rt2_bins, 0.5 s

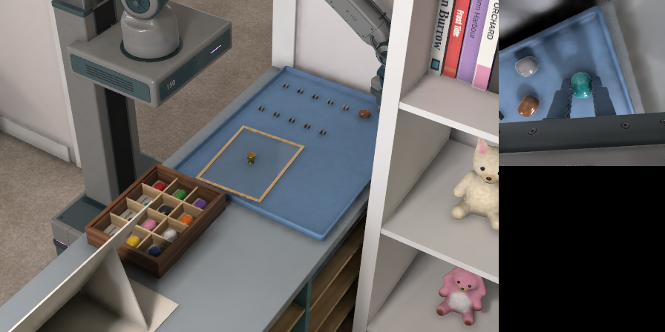R 698 149 22, 4 12 -99, 95 -30 0, 24. Base. Camera 1302 -1418 1291, -42 63 -65, 84 55 0

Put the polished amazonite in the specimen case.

0 110 97 173 128 128 132 207 128 128 128
